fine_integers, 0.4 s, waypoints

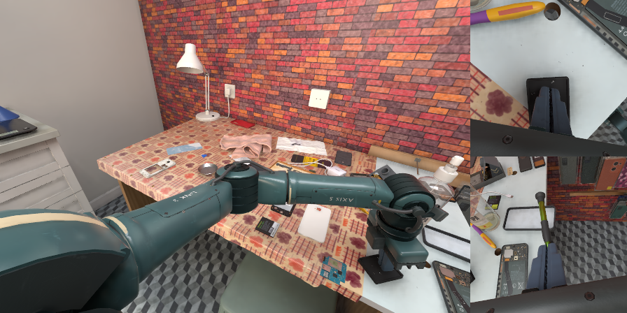R 549 -330 137, 69 16 -71, 23 -97 0, 1. L 514 -83 18, 11 -18 -98, -86 -51 0, 2. Base. Head 35 30. Camera 103 52 456, 71 49 -51, 57 -82 0
54886,-33024,13684,-28040,-3189,-11581,82,51374,-8296,1818,26226,-15023,2846,153,0,0,0,6108,5318

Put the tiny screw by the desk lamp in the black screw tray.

54876,-32999,13710,-28015,-3219,-11583,26,51374,-8294,1618,26218,-15026,2868,852,-10,13,0,6105,5317
